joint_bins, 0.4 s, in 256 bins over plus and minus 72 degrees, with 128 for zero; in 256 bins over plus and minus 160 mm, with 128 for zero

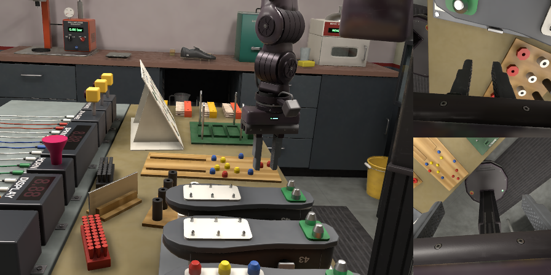R joints 148 11 -101 98 -84 55 174, 376 23 589, 0 0 -100, 0 -100 0, 110. L joints -28 127 -70 121 12 0 -122, 116 531 164, 0 1 -100, 70 72 0, 27. Torso joints 938. Base. Camera -238 1269 487, 54 -78 -32, -81 -58 5

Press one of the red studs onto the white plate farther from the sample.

128 128 128 128 128 128 128 255 131 118 156 133 98 115 168 63 128 128 128 128
